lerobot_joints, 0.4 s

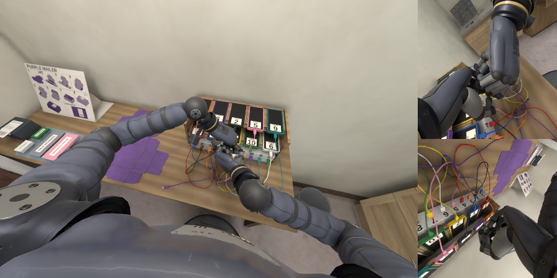R joints 25 26 -72 138 -13 -77 -50, 406 -3 230, 95 -12 -28, -1 91 -41, 9, tips 17 29 106, 18 62 108, 6 44 74, -10 40 66, -21 39 60. L joints 49 36 -59 115 79 -70 -20, 403 20 204, -6 -5 -100, -5 100 -5, 14, tips 17 -26 106, 17 -66 107, 6 -44 75, -10 -40 66, -21 -39 59. Torso joints 790. Base. Head 14 55. Camera 120 17 690, 56 14 -82, 24 -97 0
{"right_j1.pos": 25.3, "right_j2.pos": 26.3, "right_j3.pos": -71.5, "right_j4.pos": 138.2, "right_j5.pos": -13.4, "right_j6.pos": -77.2, "right_j7.pos": -49.6, "right_grip.pos": 9, "right_thumb_x.pos": 16.9, "right_thumb_y.pos": 29.2, "right_thumb_z.pos": 106.3, "right_index_x.pos": 17.8, "right_index_y.pos": 62.2, "right_index_z.pos": 107.5, "right_middle_x.pos": 6.1, "right_middle_y.pos": 43.6, "right_middle_z.pos": 74.4, "right_ring_x.pos": -10.0, "right_ring_y.pos": 40.2, "right_ring_z.pos": 66.0, "right_little_x.pos": -21.3, "right_little_y.pos": 39.3, "right_little_z.pos": 59.7, "left_j1.pos": 49.2, "left_j2.pos": 35.5, "left_j3.pos": -59.4, "left_j4.pos": 114.8, "left_j5.pos": 78.5, "left_j6.pos": -69.8, "left_j7.pos": -20.3, "left_grip.pos": 14, "left_thumb_x.pos": 16.9, "left_thumb_y.pos": -26.1, "left_thumb_z.pos": 106.0, "left_index_x.pos": 17.3, "left_index_y.pos": -66.1, "left_index_z.pos": 107.0, "left_middle_x.pos": 6.1, "left_middle_y.pos": -43.7, "left_middle_z.pos": 74.6, "left_ring_x.pos": -9.7, "left_ring_y.pos": -40.4, "left_ring_z.pos": 66.3, "left_little_x.pos": -20.9, "left_little_y.pos": -38.9, "left_little_z.pos": 59.3, "t1.pos": 790.0, "forward.pos": 0.0, "left.pos": 0.0, "turn_left.pos": 0.0, "pan.pos": 13.8, "tilt.pos": 55.0}

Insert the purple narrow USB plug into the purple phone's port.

{"right_j1.pos": 26.3, "right_j2.pos": 27.1, "right_j3.pos": -70.3, "right_j4.pos": 136.9, "right_j5.pos": -11.4, "right_j6.pos": -75.5, "right_j7.pos": -49.8, "right_grip.pos": 9, "right_thumb_x.pos": 16.7, "right_thumb_y.pos": 28.7, "right_thumb_z.pos": 108.7, "right_index_x.pos": 17.5, "right_index_y.pos": 61.5, "right_index_z.pos": 107.5, "right_middle_x.pos": 6.0, "right_middle_y.pos": 43.7, "right_middle_z.pos": 74.5, "right_ring_x.pos": -10.0, "right_ring_y.pos": 40.0, "right_ring_z.pos": 66.7, "right_little_x.pos": -21.0, "right_little_y.pos": 39.4, "right_little_z.pos": 59.8, "left_j1.pos": 48.9, "left_j2.pos": 35.4, "left_j3.pos": -60.3, "left_j4.pos": 117.3, "left_j5.pos": 78.8, "left_j6.pos": -69.9, "left_j7.pos": -23.0, "left_grip.pos": 15, "left_thumb_x.pos": 16.7, "left_thumb_y.pos": -25.9, "left_thumb_z.pos": 106.0, "left_index_x.pos": 17.5, "left_index_y.pos": -66.2, "left_index_z.pos": 107.1, "left_middle_x.pos": 6.1, "left_middle_y.pos": -43.8, "left_middle_z.pos": 74.0, "left_ring_x.pos": -9.7, "left_ring_y.pos": -40.4, "left_ring_z.pos": 66.3, "left_little_x.pos": -21.1, "left_little_y.pos": -39.0, "left_little_z.pos": 58.9, "t1.pos": 790.0, "forward.pos": 0.0, "left.pos": 0.0, "turn_left.pos": 0.0, "pan.pos": 13.9, "tilt.pos": 55.0}
